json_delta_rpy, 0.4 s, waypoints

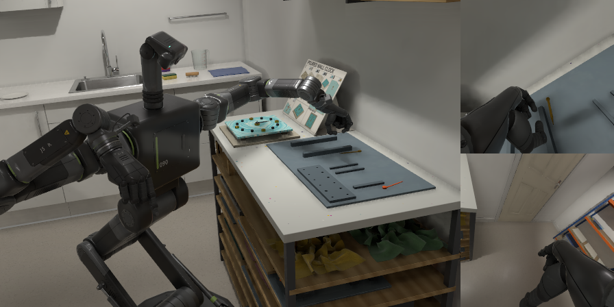R 339 -338 186, 0 0 -100, 100 0 0, 65, tips 15 -9 124, 15 99 126, 7 44 74, -10 40 66, -21 39 60. L 400 580 85, 6 1 -100, -55 -84 -4, 10, tips 18 -29 107, 18 -64 107, 6 -44 74, -10 -40 66, -21 -39 60. Base. Camera 1093 -900 645, -60 72 -36, 78 62 -7

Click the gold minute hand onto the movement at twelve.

{"right": {"position": {"x": 0.2, "y": 0.0, "z": -0.1}, "grip": 0.67, "thumb": {"thumb_x": 0.0, "thumb_y": -0.1, "thumb_z": 0.2}, "index": {"index_x": 0.0, "index_y": 4.0, "index_z": -0.9}, "middle": {"middle_x": 0.0, "middle_y": 0.1, "middle_z": -0.7}, "ring": {"ring_x": 0.0, "ring_y": 0.0, "ring_z": -0.6}, "little": {"little_x": 0.2, "little_y": 0.1, "little_z": 0.0}}, "left": {"position": {"x": 20.5, "y": 17.8, "z": -1.9}, "rotation": {"roll": 1.0, "pitch": 0.3, "yaw": 25.4}, "thumb": {"thumb_x": 0.0, "thumb_y": -0.2, "thumb_z": 0.3}, "index": {"index_x": 0.6, "index_y": 0.0, "index_z": 0.4}, "middle": {"middle_x": -0.1, "middle_y": 0.0, "middle_z": -0.6}, "ring": {"ring_x": 0.1, "ring_y": 0.0, "ring_z": 0.4}, "little": {"little_x": 0.4, "little_y": 0.0, "little_z": 0.5}}, "base": {"forward": -0.1, "left": 0.1, "turn_left": 0.0}}
